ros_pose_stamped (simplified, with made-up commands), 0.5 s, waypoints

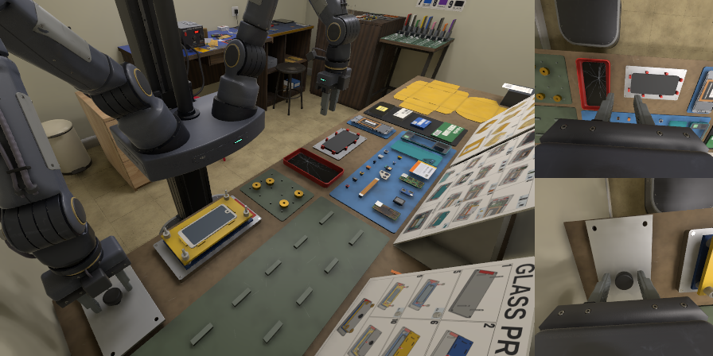R 387 -433 36, 0 0 -100, -2 100 0, 48. L 349 300 172, 0 0 -100, 1 100 0, 35. Base. Camera 755 -377 533, -54 54 -65, 70 72 1
right_pose: {position: {x: 0.3867, y: -0.4328, z: 0.0360}, orientation: {x: -0.008, y: 1.000, z: 0.001, w: 0.001}}
right_gripper: {position: 0.0482}
left_pose: {position: {x: 0.3491, y: 0.3003, z: 0.1722}, orientation: {x: -0.005, y: -1.000, z: 0.001, w: 0.001}}
left_gripper: {position: 0.0351}
base: {forward: 0.0000, left: 0.0000, turn_left: 0.000}

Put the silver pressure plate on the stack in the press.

right_pose: {position: {x: 0.3866, y: -0.4326, z: 0.0355}, orientation: {x: -0.008, y: 1.000, z: 0.001, w: 0.001}}
right_gripper: {position: 0.0232}
left_pose: {position: {x: 0.3491, y: 0.3004, z: 0.1722}, orientation: {x: -0.005, y: -1.000, z: 0.001, w: 0.001}}
